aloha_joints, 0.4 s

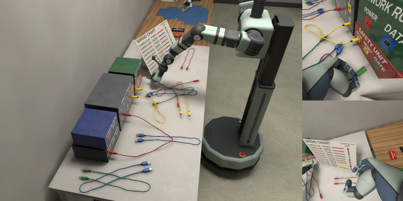R joints 165 29 -20 98 -21 -52 44, 480 -311 1158, -11 84 -53, 65 -35 -68, 14, tips 14 20 90, 14 58 91, 5 37 62, -8 34 56. L joints 103 -1 20 72 29 0 104, 651 152 842, 59 -43 -68, 1 -84 54, 0, tips 14 -30 91, 16 -44 92, 5 -38 53, -9 -36 47. Torso joints 764. Base. Camera 339 1552 1867, 17 -74 -65, -98 -21 -1
[1.794, -0.012, 0.349, 1.252, 0.505, -0.007, 1.809, 0.00, 0.014, -0.030, 0.091, 0.016, -0.044, 0.092, 0.005, -0.038, 0.053, -0.009, -0.036, 0.047, 2.873, 0.513, -0.357, 1.704, -0.370, -0.902, 0.774, 0.18, 0.014, 0.020, 0.090, 0.014, 0.058, 0.091, 0.005, 0.037, 0.062, -0.008, 0.034, 0.056, 0.764, 0.000, 0.000, 0.000]

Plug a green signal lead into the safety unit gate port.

[1.741, -0.021, 0.339, 1.183, 0.487, -0.011, 1.792, 0.00, 0.015, -0.035, 0.088, 0.017, -0.039, 0.089, 0.005, -0.038, 0.053, -0.009, -0.037, 0.046, 2.873, 0.513, -0.357, 1.704, -0.371, -0.903, 0.774, 0.18, 0.014, 0.020, 0.090, 0.014, 0.058, 0.092, 0.006, 0.036, 0.063, -0.008, 0.034, 0.056, 0.764, 0.000, 0.000, 0.000]
